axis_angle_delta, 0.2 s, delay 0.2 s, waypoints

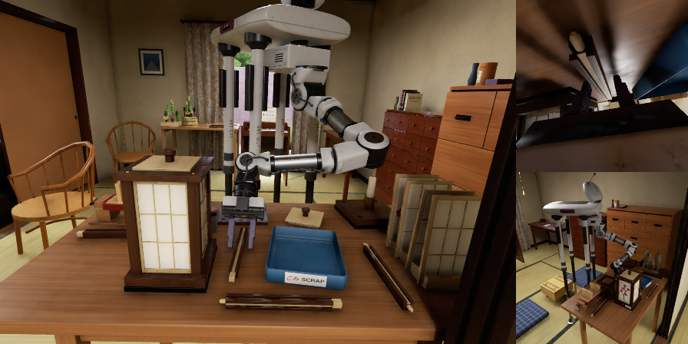R 522 -425 16, 53 -36 -77, 57 82 1, 41. Base. Camera 1080 -710 386, -83 49 -27, 50 86 3

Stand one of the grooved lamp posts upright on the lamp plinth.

gripper: 0.1
base: 0.0 0.0 0.0
